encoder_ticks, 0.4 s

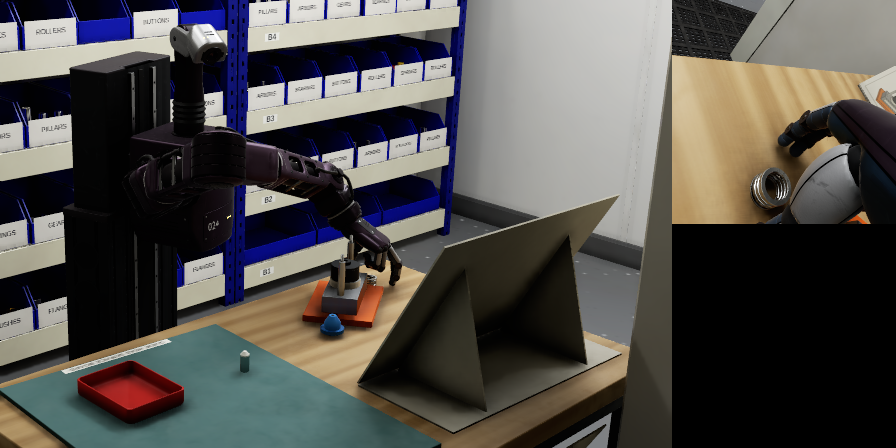R joints 122 36 -120 123 68 -57 81, 475 -55 18, 0 0 -100, 97 25 0, 69, tips 12 -2 105, 20 80 105, 6 80 106, -8 34 55, -18 32 49. Torso joints 502. Base. Camera 1176 -1876 759, -37 87 -31, 91 40 4
3438,2459,684,3449,2820,1401,2971,69,12,-2,105,20,80,105,6,80,106,-8,34,55,-18,32,49,502,0,0,2048

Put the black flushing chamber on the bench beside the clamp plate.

3554,2527,707,3415,3002,1380,2798,68,12,-1,105,20,80,105,5,80,105,-8,34,55,-18,32,50,502,0,0,2048
